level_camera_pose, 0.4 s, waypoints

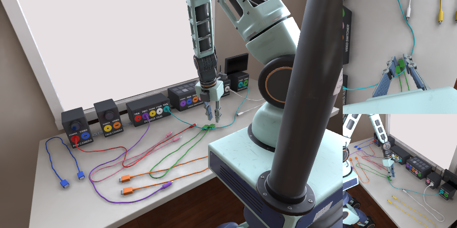R 145 472 766, 16 97 20, 79 0 -61, 26. Base. Camera 1303, -5 50 87, 100 10 0
R536618442516597520579500439026 B500500500

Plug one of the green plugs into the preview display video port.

R536625442516597520581500441026
